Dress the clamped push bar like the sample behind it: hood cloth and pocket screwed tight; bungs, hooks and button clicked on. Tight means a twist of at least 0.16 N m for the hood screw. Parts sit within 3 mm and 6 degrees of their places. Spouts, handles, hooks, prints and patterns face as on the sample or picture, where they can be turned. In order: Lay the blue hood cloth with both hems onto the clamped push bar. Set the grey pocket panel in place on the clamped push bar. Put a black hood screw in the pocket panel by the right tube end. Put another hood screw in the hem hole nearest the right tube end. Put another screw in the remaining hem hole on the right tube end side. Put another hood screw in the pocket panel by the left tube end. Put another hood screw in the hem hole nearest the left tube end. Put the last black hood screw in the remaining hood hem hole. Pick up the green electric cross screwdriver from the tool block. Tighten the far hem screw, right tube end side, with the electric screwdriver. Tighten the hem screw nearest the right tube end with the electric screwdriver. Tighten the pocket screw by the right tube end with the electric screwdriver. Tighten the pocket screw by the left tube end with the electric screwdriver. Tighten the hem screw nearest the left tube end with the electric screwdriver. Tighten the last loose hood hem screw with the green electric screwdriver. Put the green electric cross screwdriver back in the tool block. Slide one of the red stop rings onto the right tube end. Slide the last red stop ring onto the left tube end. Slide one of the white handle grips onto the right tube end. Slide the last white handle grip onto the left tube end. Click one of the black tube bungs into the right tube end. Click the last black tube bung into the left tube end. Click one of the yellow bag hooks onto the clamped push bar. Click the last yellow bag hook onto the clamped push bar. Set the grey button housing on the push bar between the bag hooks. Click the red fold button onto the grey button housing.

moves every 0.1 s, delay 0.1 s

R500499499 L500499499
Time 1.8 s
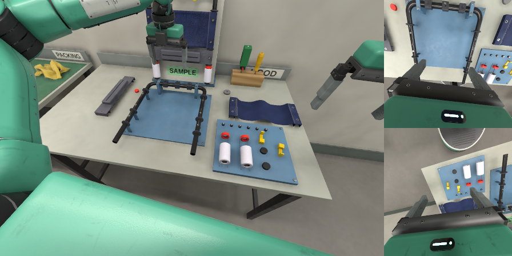C551 R584558308500600500404500526110e651518244 L479572385500600500597500475110e401529337 E515551

R499497499 L500497499
R499491499e500492502 L500491499e502492501
R500483499e500483501 L499482499e501483501
R500476498e500478501 L499476498e502479501
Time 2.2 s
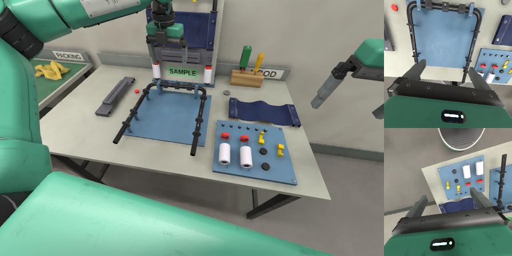C551 R584558308500600500404500526110e651518243 L479572385500600500597500475110e401528337 E515551

R499472498e499478502 L499473498e502478501
R499474499e499478502 L500474499e503479501
R500480499e499480502 L500479499e502481501
R500482499e500482502 L500482499e502482501
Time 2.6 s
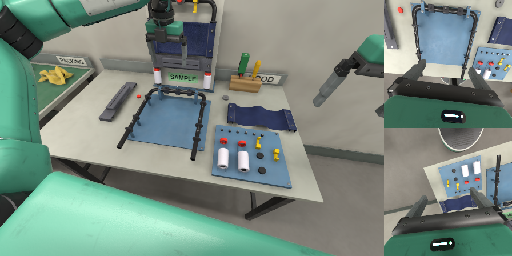C551 R584556308500600500404500526110e651518244 L480570385500600500597500475110e401529337 E515551

R500480499e500481502 L499480499e502481501
R499481499e500481502 L499480499e501481501
R499486499e500482502 L499486498e501483502
R499493499 L500494499
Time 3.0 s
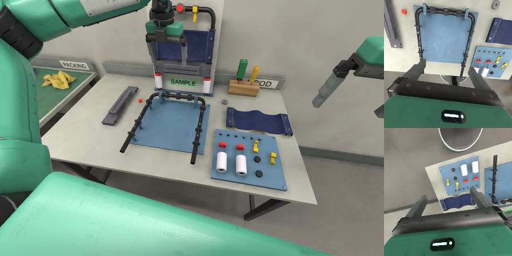C551 R584558308500600500404500526110e651518244 L479572385500600500597500475110e401528337 E515551

hold
hold
hold
L499498498
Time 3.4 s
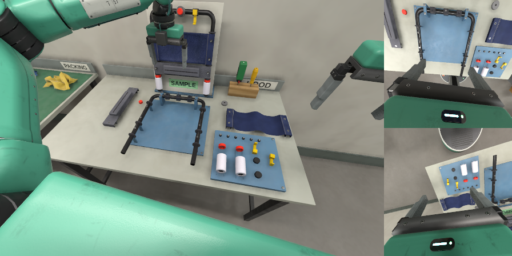C551 R584558308500600500404500526110e651518244 L480572385500600500597500475110e401529337 E515551

B501500500
B507499504
B519497510
B532494516
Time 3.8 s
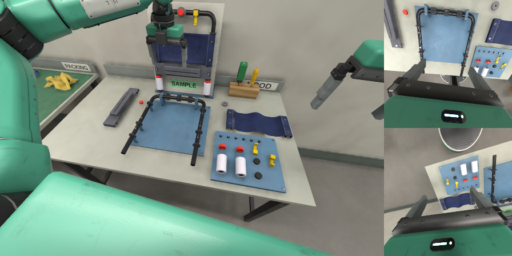C551 R584558308500600500404500526110e651518244 L480572385500600500597500475110e401529338 E515551

B541493519
B544493521
R500499498 B542493520
B534494517
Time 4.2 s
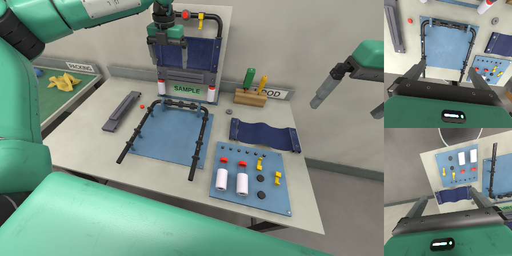C551 R584559308500600499404500526110e650518240 L479573385500600499597500475110e400529335 E515551

B523497512
B510499506
hold
hold
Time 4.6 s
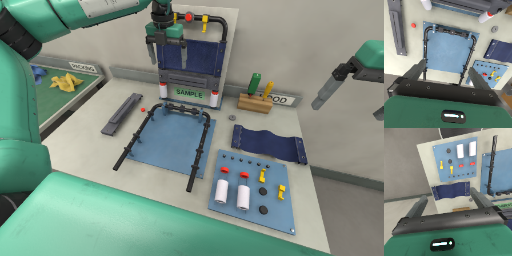C552 R584558307500600499404500526110e651518242 L479572384500600500597500475110e400528336 E515551

hold
hold
hold
hold
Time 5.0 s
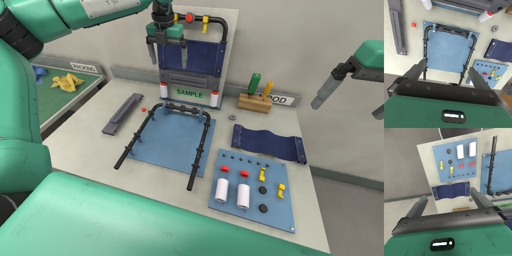C551 R585558308500600500404500526110e651518244 L479572385500600500597500475110e401529337 E515551

hold
hold
hold
R505508503500500500460 L508507498500500500460
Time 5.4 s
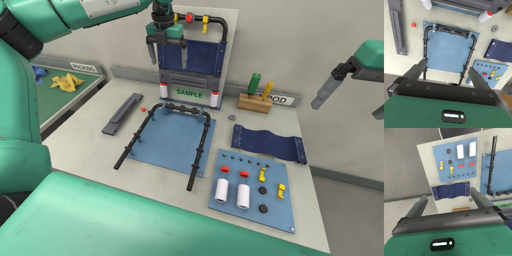C551 R584558308500600500404500526110e651518244 L479572385500600500597500475110e401529337 E515551

R510518508500500500460 L517516495500500500460
R517529512500500500460 L527524493500500500460
R522536514500500500466 L534529492500500500470
R524540515e507518499 L538533490
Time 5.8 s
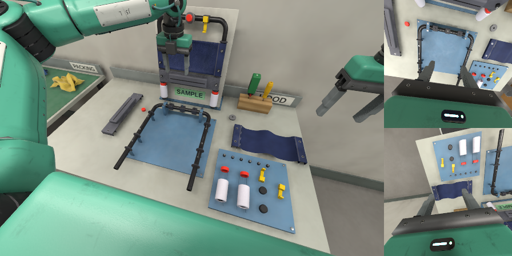C551 R590568312500600499404500526059e653523244 L489580383500600499597500475056e405531340 E515551

R524541517e505516501 L538534489
R523541517e505518503 L537534489
R523541516e504518504 L537534490
R524541517501501500500e503517505 L538534490500501499500
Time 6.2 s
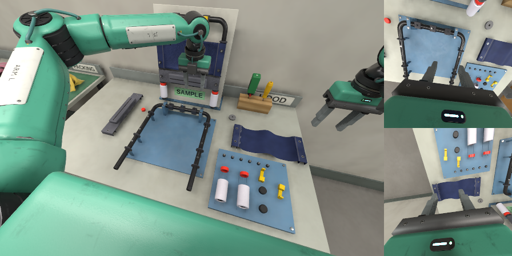C551 R601587320500600499404500526055e656531244 L506596379499600499597500475054e417536345 E515551

R524541517e501516508 L538534490
R523541516 L537534490
R523540517 L537534490
R523541517 L537534490
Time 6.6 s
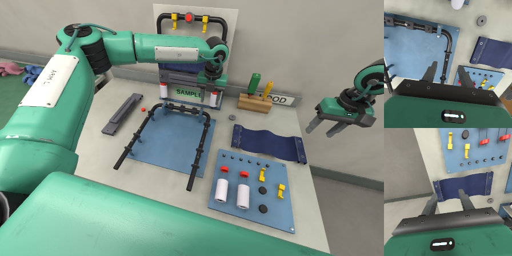C551 R613609329499600500404499527055e657540246 L525614374500600499597500474054e436545350 E515551

R523540517 L537533491501501500500e540518502
R523540517 L537533491e539517499
R523540517500501499500e496513517 L537534490e541521497
R523540517e495512518 L537533490e540524497
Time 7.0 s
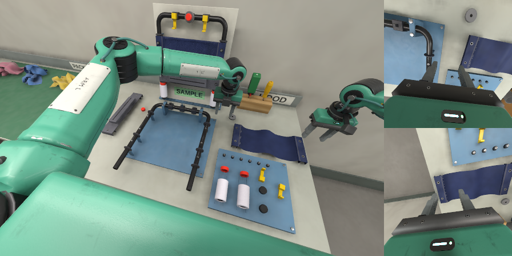C551 R623624336499600499404500527055e657545250 L540627371499600500596501473054e450550350 E515551

R522539517e494514519 L536533491e541525493
R521537514 L533532491e538524491
R517531513 L529527492e534520490
R512524509 L521521493
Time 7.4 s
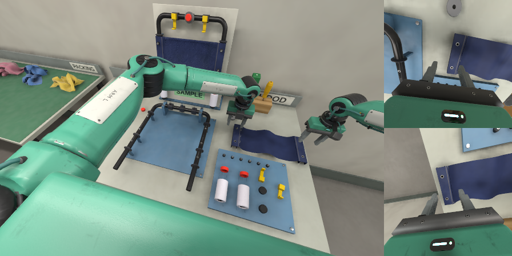C551 R633643343500600499404500528055e654552257 L556642367499600500596501473054e467561347 E515551

R506516505 L512515496
R502509502 L505510498
R499506500 L500506499
R499503500 L499503499
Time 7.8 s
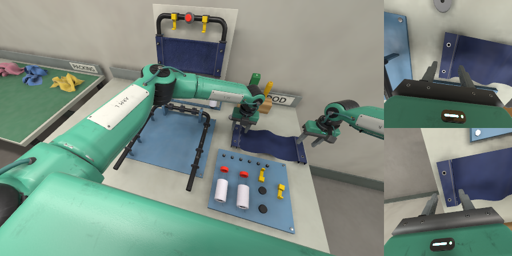C551 R636650345500600500404500528055e653556261 L561649366499600500596501473054e475566344 E515551

R499501500 L499502499
hold
L499499499
hold
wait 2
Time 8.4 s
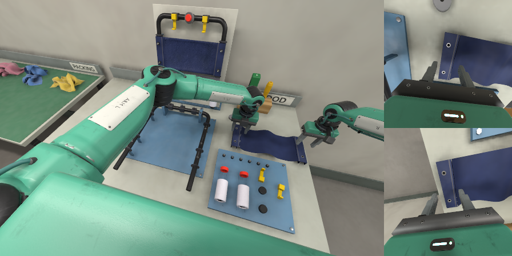C551 R636651345500600500404500528055e653557261 L561650366499600500596501473054e475567344 E515551

hold
R498497498 L498498499
hold
L498498499
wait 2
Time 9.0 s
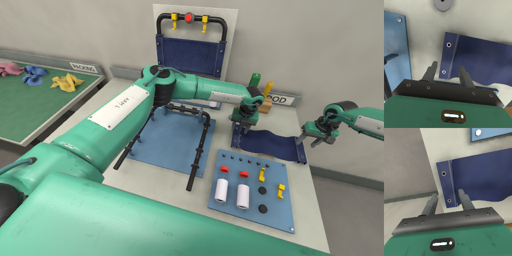C551 R635651345500600500404500528055e653556261 L561650366499600500596500473054e475567344 E515551

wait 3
R498505499 L498506500500501499500
R497512498501501500500 L498513501
R497517498 L499518501
R499518498500500500500 L500518500
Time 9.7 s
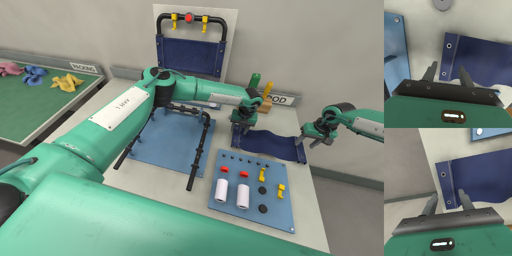C551 R635654345500600500404500528055e653558261 L561653366500600500596500472054e474569344 E515551

R499515499 L499516499
R499511499 L498512499
R499505500 L498506500
hold
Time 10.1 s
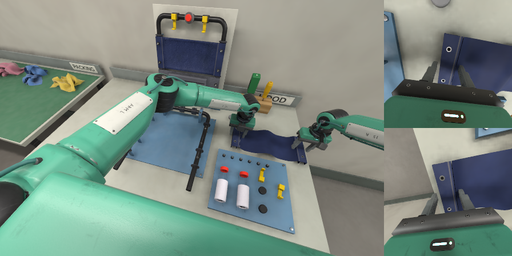C551 R635661345500600500404500528055e652561263 L561660366500600500596500472054e476573343 E515551

hold
hold
R499499499500500500494 L499499499500500500494
hold
R499499499500500500494 L499499499500500499494
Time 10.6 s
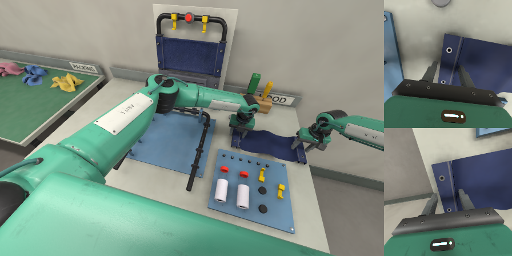C551 R635662345500600500404500528049e652561263 L561661366500600500596500472048e476574343 E515551

hold
R499498499500500499494 L498499500500500500494
hold
R501499498500500500494 L497499500501500501494
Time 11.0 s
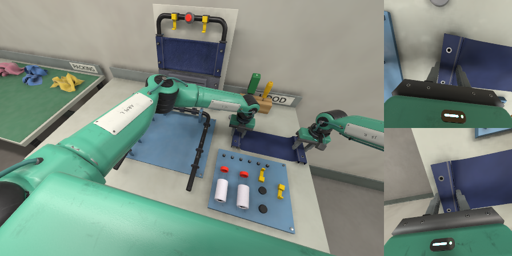C551 R634661345500600500404500528041e651561263 L561661366501600500596499472040e476574343 E515551

hold
R501498499500500500494 L497499500500500500500
hold
hold
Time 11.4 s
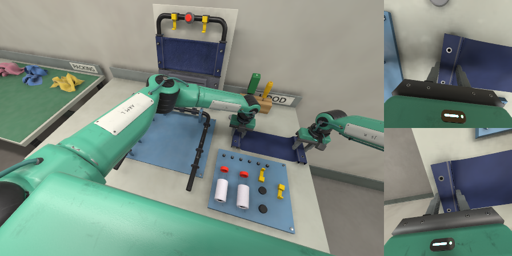C551 R634661345500600500404500528040e651561263 L561661366500600500596500472040e477574343 E515551

R501499498
hold
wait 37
R501497499 L497497500
R501494499 L497494500
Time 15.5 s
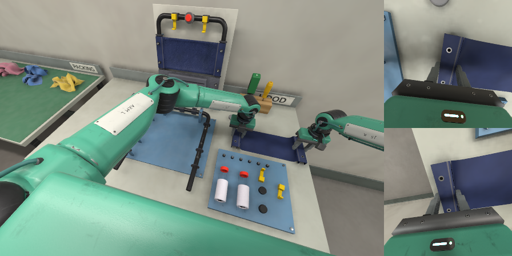C551 R634661345500600500404500528040e651561263 L561661366500600500596500472040e477574343 E515551

R500490499 L496491500
R500487498 L496488500
R496484497 L493485500
R489482496 L486482498
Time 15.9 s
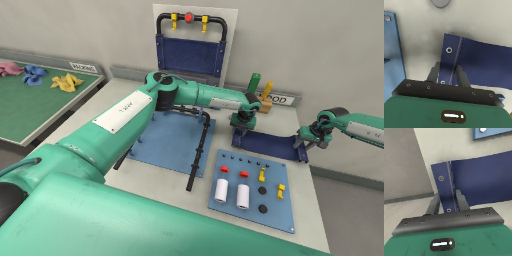C551 R634658345500600500404500528040e652560262 L561657366500600500596500472040e476572343 E515551

R479477495 L477478495
R471471493 L470472493
R466467492e499483501 L466468492
R465466492 L465467491
